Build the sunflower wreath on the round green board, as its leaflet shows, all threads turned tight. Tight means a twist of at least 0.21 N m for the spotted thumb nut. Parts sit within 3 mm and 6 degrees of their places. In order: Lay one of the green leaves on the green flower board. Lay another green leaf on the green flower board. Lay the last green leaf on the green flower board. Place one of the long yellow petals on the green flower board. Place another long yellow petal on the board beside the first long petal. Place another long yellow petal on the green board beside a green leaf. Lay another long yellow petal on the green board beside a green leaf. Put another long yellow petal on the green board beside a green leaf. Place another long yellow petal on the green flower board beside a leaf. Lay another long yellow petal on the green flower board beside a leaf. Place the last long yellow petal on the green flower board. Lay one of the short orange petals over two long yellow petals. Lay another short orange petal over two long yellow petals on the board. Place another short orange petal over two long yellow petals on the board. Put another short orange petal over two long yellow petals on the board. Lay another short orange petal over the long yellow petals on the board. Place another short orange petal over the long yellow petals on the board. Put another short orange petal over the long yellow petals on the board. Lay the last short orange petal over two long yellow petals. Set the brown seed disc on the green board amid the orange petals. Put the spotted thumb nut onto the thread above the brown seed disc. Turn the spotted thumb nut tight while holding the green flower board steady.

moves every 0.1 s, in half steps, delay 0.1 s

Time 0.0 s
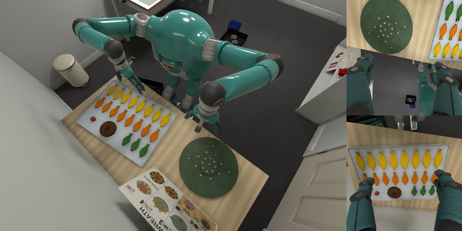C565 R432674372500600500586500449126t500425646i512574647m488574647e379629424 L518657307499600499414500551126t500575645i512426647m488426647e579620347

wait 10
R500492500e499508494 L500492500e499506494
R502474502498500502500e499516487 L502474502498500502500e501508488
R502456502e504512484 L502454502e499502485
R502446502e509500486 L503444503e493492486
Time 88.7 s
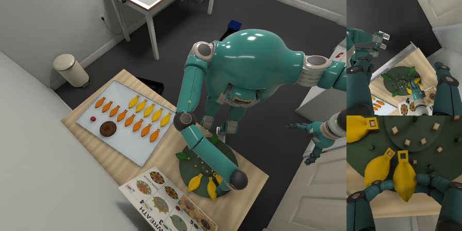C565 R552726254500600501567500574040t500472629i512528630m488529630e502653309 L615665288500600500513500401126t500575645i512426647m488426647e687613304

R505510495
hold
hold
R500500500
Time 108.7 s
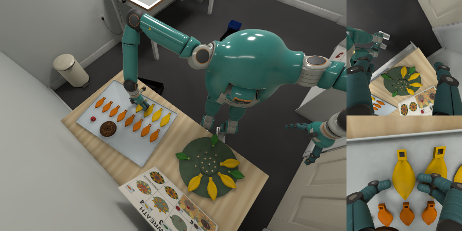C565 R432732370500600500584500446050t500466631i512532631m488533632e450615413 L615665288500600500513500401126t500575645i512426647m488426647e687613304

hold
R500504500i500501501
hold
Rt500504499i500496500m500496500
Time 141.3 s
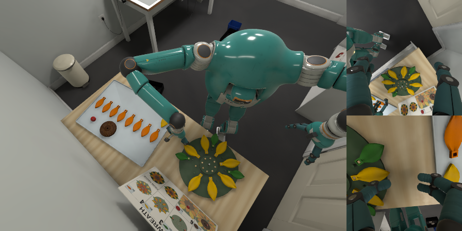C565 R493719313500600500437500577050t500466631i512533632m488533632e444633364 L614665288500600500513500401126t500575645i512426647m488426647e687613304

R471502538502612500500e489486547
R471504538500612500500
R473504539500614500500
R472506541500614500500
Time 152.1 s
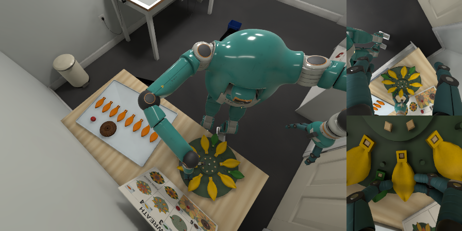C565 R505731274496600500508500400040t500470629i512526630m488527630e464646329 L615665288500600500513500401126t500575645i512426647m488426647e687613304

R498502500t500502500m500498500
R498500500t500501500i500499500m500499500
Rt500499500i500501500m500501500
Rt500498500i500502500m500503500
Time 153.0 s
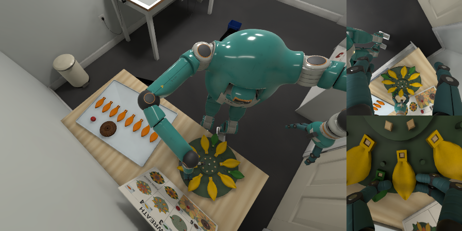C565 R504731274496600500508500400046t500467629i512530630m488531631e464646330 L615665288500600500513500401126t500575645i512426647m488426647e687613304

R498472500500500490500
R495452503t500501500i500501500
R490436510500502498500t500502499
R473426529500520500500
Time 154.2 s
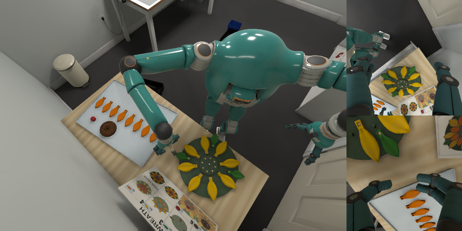C565 R478709299500600499413500450046t500468629i512531630m488531631e445629364 L615665288500600500513500401126t500575645i512426647m488426647e687613304

R424500573502612500500
R424500573500612500500
R423500575500612500500
R423500577502612500500
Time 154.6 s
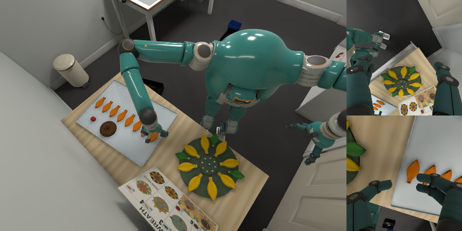C565 R462709315500600499405500531046t500468629i512531630m488531631e442625384 L615665288500600500513500401126t500575645i512426647m488426647e687613304

R425500575502610500500
R426500573500610500500
R423500575500610500500e517486568
R421500574500612502500e517490559
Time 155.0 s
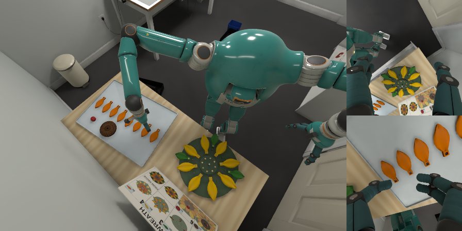C565 R445709331501600500458501591046t500468629i512531630m488531631e444620401 L615665288500600500513500401126t500575645i512426647m488426647e687613304

R424500573500610500500e517490551
R423500575500612500500e518488545
R423500577502612500500
R423498575502610500500
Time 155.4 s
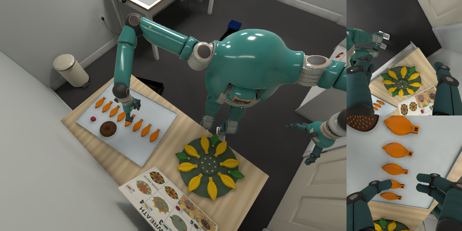C565 R429709347500600499539501592046t500468629i512531630m488531631e448618412 L615665288500600500513500401126t500575645i512426647m488426647e687613304

R423500575500612502500
R423502575500612502500e509496516
R423504575500610500500e504500511
R423510575500610500500e498502500
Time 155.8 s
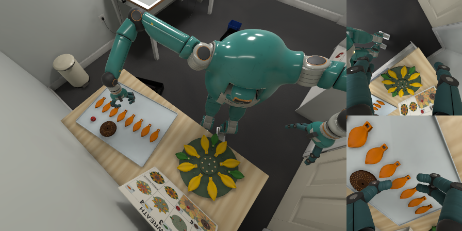C565 R412709363500600500594500534046t500468629i512531630m488531631e451616417 L615665288500600500513500401126t500575645i512426647m488426647e687613304

R426516573502608500500e494504488
R431518566502598500500e490508481
R440516556500582502500e490508481
R453516545500548502500e489510483
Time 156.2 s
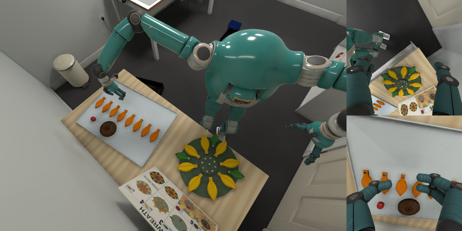C565 R396712379501600500590499457046t500468629i512531630m488531631e450617416 L615665288500600500513500401126t500575645i512426647m488426647e687613304

R468518534
R482514516
R495510505
R500504500500500500500
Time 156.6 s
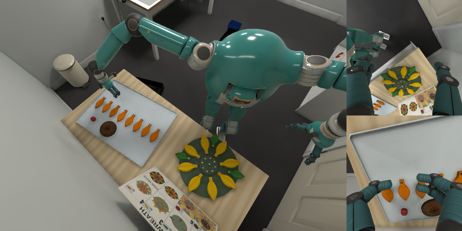C565 R389716386500600500579500438046t500468629i512531630m488531631e448619412 L614665288500600500513500401126t500575645i512426647m488426647e687613304

hold
hold
hold
B500499501
B498494504
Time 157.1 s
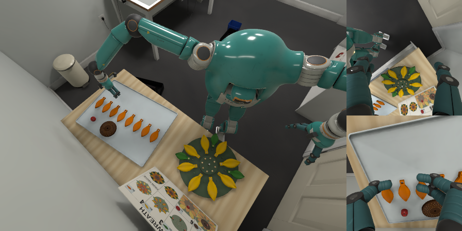C565 R389716386500600500579500438046t500468629i512531630m488531631e448619412 L615665288500600500513500401126t500575645i512426647m488426647e687613304

B496486507
B495478511
R495504503500500500500 B494472514
R498504500 B493469516
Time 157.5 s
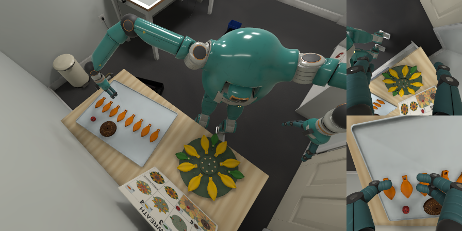C565 R383716384500600500580500440046t500468629i512531630m488531631e443619412 L611665292500600500516500401126t500575645i512426647m488426647e684613309

B492467517
B492467517
B493469517
B494473514
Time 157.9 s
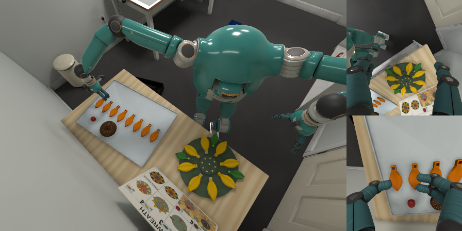C565 R370716381500600500583500445046t500468629i512531630m488531631e429619411 L603665300500600500521500402126t500575645i512426647m488426647e675613320

B495478511
B496484508
B498492505
hold
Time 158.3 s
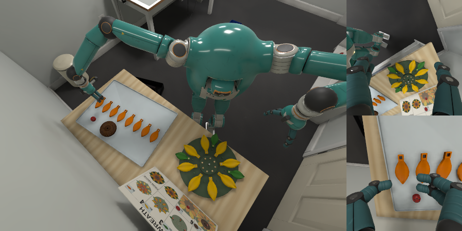C565 R362717378500600500585500447046t500468629i512531630m488531631e419619410 L597665305500600500524500403126t500575645i512426647m488426647e668613328

hold
hold
hold
hold
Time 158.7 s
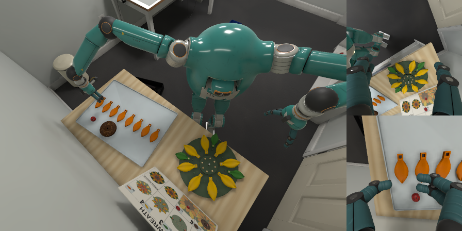C565 R363716378500600500585500447046t500468629i512531630m488531631e419619410 L598665304500600500524500403126t500575645i512426647m488426647e668613329

hold
hold
R500516502
R499534506
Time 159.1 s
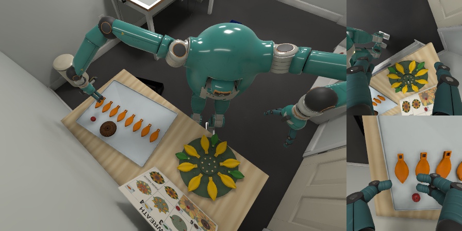C565 R363717378500600500585500447046t500468629i512531630m488531631e418619410 L598665305500600500524500403126t500575645i512426647m488426647e668613329

R499540506
R500536502
R500524500
R500512500
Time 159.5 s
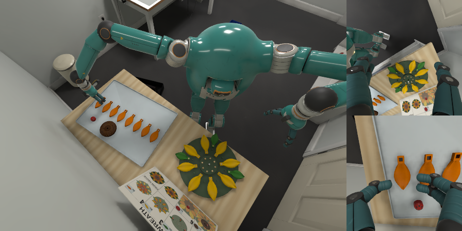C565 R362725379500600500585500447046t500468629i512531630m488531631e417622406 L598665305500600500524500403126t500575645i512426647m488426647e668613329

hold
hold
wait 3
R495514503
R492528506
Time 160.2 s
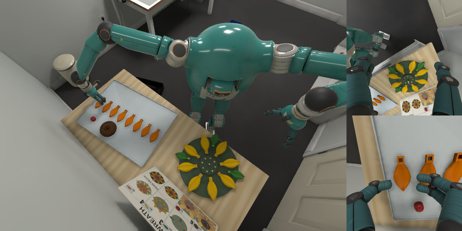C565 R362725379500600500585500447046t500468629i512531630m488531631e417622405 L598665305500600500524500403126t500575645i512426647m488426647e668613329

R493534505
R496530499
R503520497
R510508494
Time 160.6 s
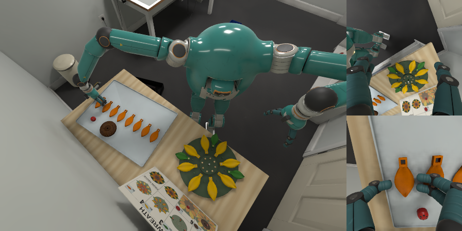C565 R361732379500600500585500447046t500468629i512531630m488531631e415625400 L598665305500600500524500403126t500575645i512426647m488426647e668613329

R517502489
R521500488
R519500490
R510500492
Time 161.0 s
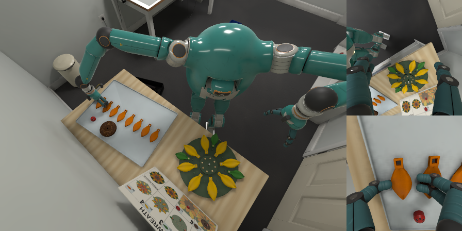C565 R364733377500600500585500447046t500468629i512531630m488531631e415625401 L598665305500600500524500403126t500575645i512426647m488426647e668613329

R501500496
R492500500
R483500504
R478500505
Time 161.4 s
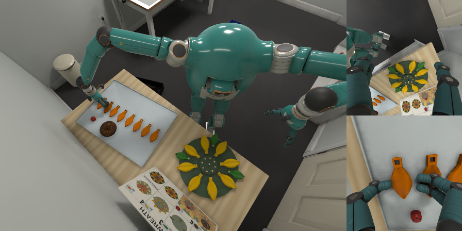C565 R365733376500600500585500447046t500468629i512531630m488531631e415624401 L598665305500600500524500403126t500575645i512426647m488426647e668613329

R483500504
R489500502
R498500498500504500500
R508498494500510500500
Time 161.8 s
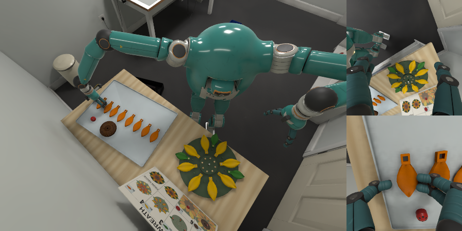C565 R361733377500600500585500447046t500468629i512531630m488531631e415626398 L598665305500600500524500403126t500575645i512426647m488426647e668613329

R507498495
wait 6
R500500502
hold
hold
